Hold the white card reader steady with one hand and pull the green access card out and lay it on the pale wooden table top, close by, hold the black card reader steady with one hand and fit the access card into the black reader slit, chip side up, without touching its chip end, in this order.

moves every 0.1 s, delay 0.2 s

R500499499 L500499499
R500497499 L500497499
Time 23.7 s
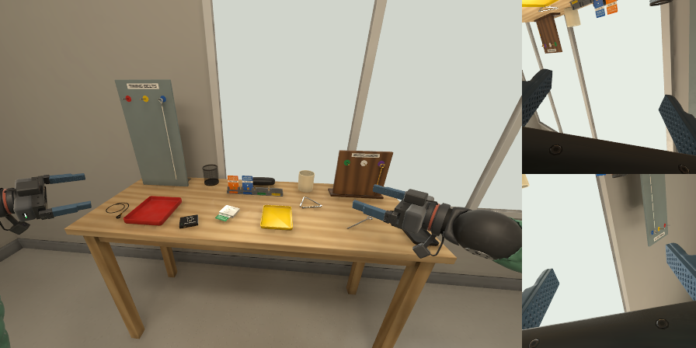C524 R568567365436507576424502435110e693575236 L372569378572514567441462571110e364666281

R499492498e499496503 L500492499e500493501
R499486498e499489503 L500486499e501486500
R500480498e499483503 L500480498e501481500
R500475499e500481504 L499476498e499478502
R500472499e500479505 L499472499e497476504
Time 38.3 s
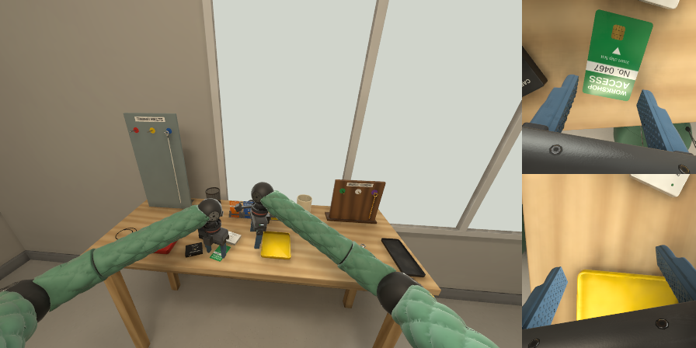C524 R492648411485599497480500598091e595629336 L454660401501600504592500461061e354621323

L501501498
R501499499 L501500499
hold
L501499499
L501500499
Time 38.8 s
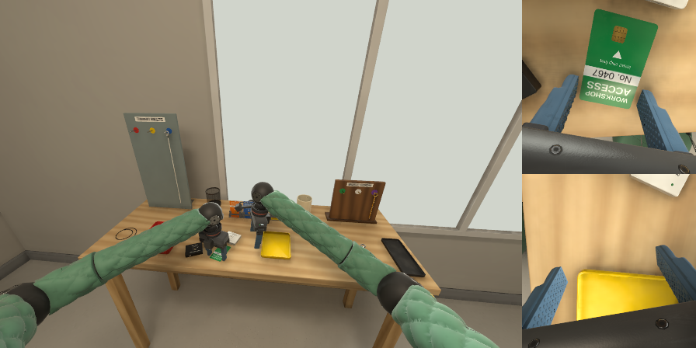C524 R492648411485599497480500598091e595629336 L454662401501600504592500461061e354622322

hold
hold
L501499499500500500497
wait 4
L501499499500500500497
hold
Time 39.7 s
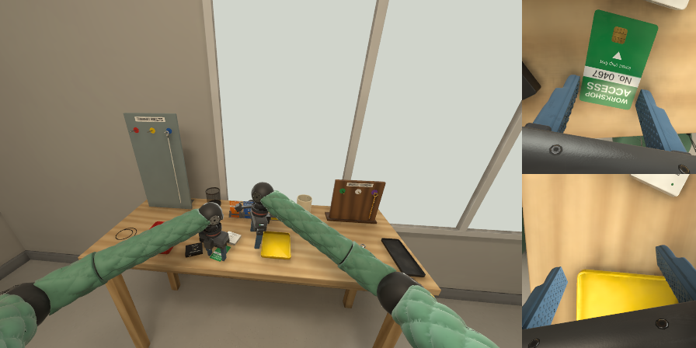C524 R492648411485599497480500598091e595629336 L454663401502600504592500461058e354622322

L501499499500500500497
hold
L501499499500500500497
hold
hold
hold
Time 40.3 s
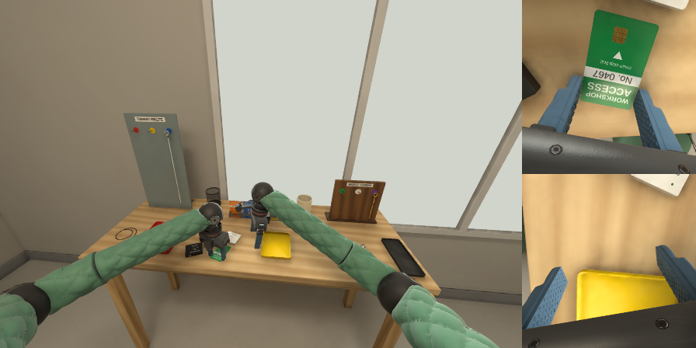C524 R492648411485599497480500598091e595629336 L454663401501600503592500461053e354622323

hold
L500496499
L500492499500501500500
L499486501500505500500
L496482504501510500500
L492486508501517500500
R500498499 L489493511500523500500
R495499498500503501500 L488497513500526500500
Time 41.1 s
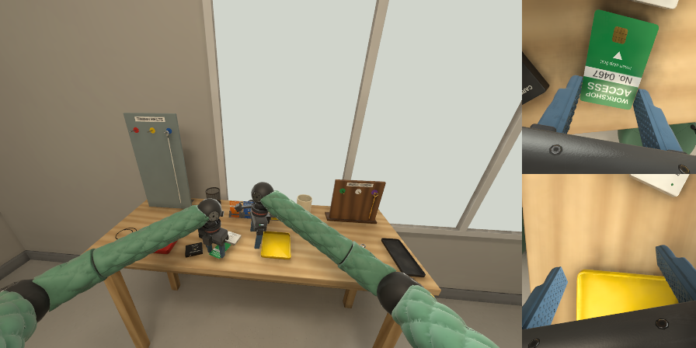C524 R492648411485599497480500598091e595629336 L452657403502600504585500448053e352618323

R489499498500507501500 L488498514500527500500
R481499497500513502500 L488498513500527500500
R474499496500518502500 L487498513500527500500
R471500495500519502500 L487498512501527500500
R471499495500519503500 L488497512501526500500
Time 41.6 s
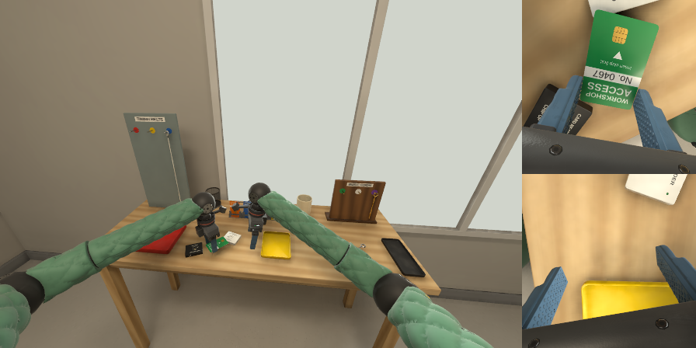C524 R484648410482598500498500600091e589632335 L445657411504600502548500412053e350613324

R471500495501520503500 L488498513500527500500
R471500495501520503500 L488498513500527500500e502491507
R471500496501519503500 L488498513501527500500
R470500496501519502500 L487498513501527500500
R471499495501519502500 L488498512500527500500
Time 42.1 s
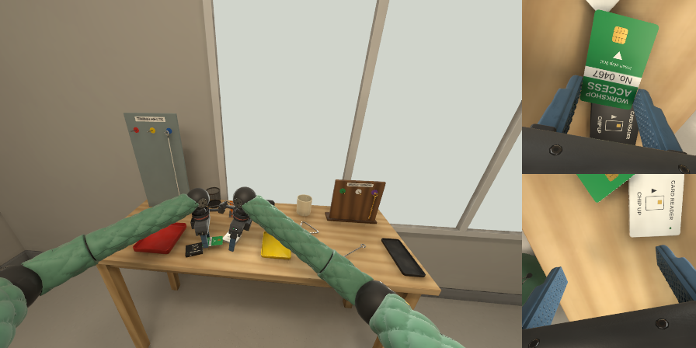C524 R468649408478597508535500594091e576638334 L438656419505600500499500400053e349607326

R472500495502519502500 L488497512500526500500
R472500496502520502500 L488498513501526500500
R471499496502520502500 L487498513501527500500
R472499496502519502500 L487498513500527501500
R471500495502520502500 L488498513500528501500
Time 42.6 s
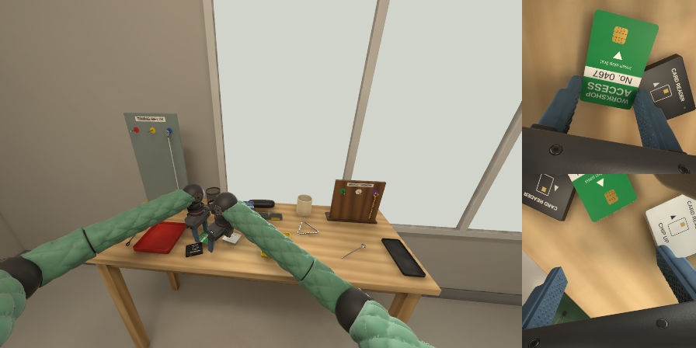C524 R452650407480596518567500574091e561642332 L431656426505600498450500413053e350604328

R473500496503519502500 L489498512500527500500
R473499496503519502500 L487497512501527500500
R474499496503519502500 L487497512501526500500
R473499495502519501500 L488498512500525500500
R479499496502515501500 L491498510500520500500
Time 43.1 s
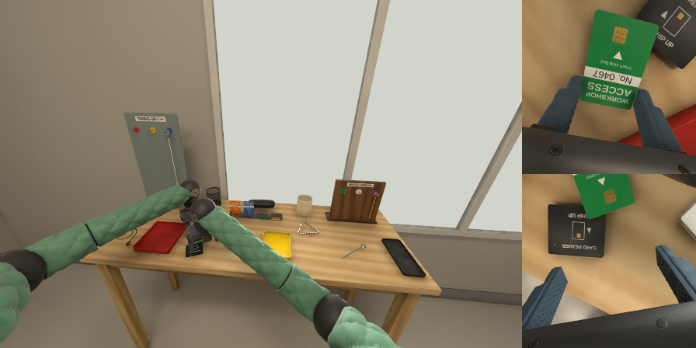C524 R438650405485595528588500548091e545645329 L424656433503600496416500446053e351601330

R487499497502509501500 L494498506501514500500e506497507
R495499498501505500500 L498498502
L500497500500502501500
hold
hold
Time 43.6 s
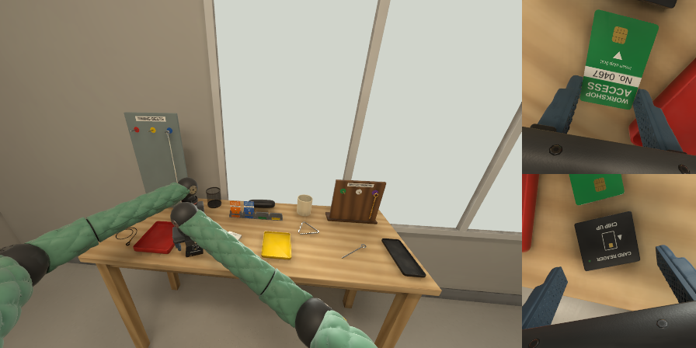C524 R430651404490594533596500529091e537645327 L421656437502600496405500470053e352599332

R500498499
hold
R500500500500499501494
R500505503
R500511505500500500500 L501501498
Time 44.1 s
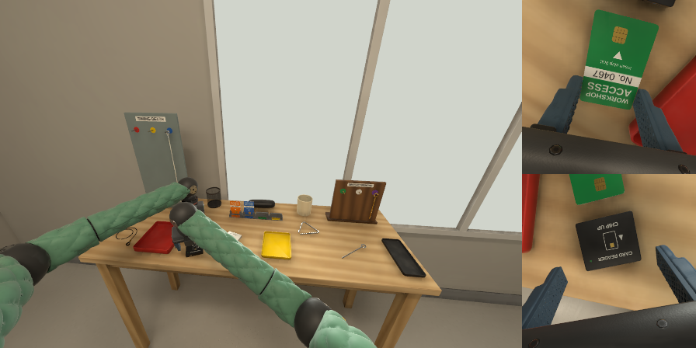C524 R429652405489594533595500530085e537645327 L421656437501600496404500471053e352599332

R499515506 L501505498
R499515505 L501507497
R500511502 L502508494
R501506500 L503506493
R501504499 L503502494
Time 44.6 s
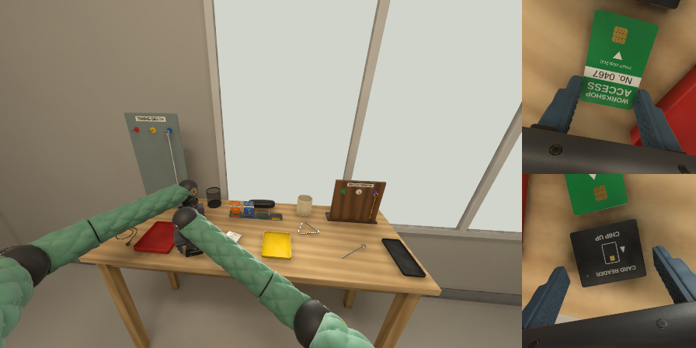C524 R429659407490594532595500530085e537646326 L421660436501600495404500471053e352601331

R501502499e498497502 L502499496
hold
hold
R500498499500500500478
L501498499
